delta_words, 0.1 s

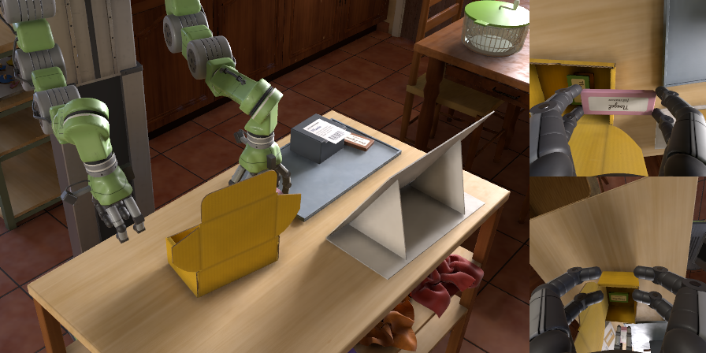R -262 877 1023, 18 98 -2, -55 12 82, 40, tips 19 -28 131, 18 28 131, -18 28 131, -18 -28 131. L 12 936 1220, 1 100 1, 80 -1 60, 105, tips 19 62 148, 18 -60 147, -18 -60 147, -18 61 147. Base. Camera 1068, 1 59 81, 100 -3 0

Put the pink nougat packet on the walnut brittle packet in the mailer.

R right 0 tipaway 0i500500500m500500500r500500500 L left 39 up 3 near 48 cw 1 close 15t500494501i500514502m500514502r500481502 B500500500
